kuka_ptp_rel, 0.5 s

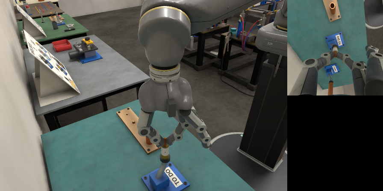R joints -23 64 -51 61 21 88 165, 772 4 184, 0 0 -100, -85 52 0, 3, tips 0 -14 176, 30 100 175, 0 12 178, -30 95 176. Torso joints 854. Camera 1031 270 561, -50 -66 -55, -77 63 -6

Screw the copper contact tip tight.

PTP_REL {A1 -1.29, A2 2.04, A3 -4.18, A4 -0.55, A5 2.88, A6 2.20, A7 3.78}
GRIP(0.0)
SET_torso({t1 1.2})
